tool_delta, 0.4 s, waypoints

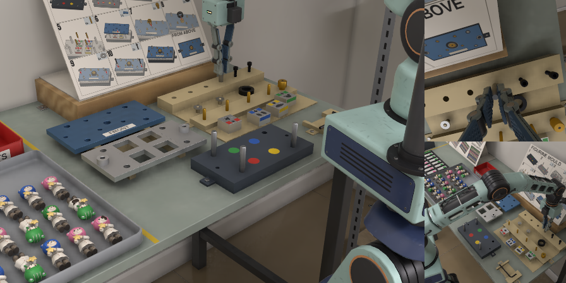R 35 563 1451, 0 100 0, 74 0 68, 11. Base. Camera 1436, 1 48 88, 100 -2 0

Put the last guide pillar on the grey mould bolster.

R499499458500500500489 B500500500
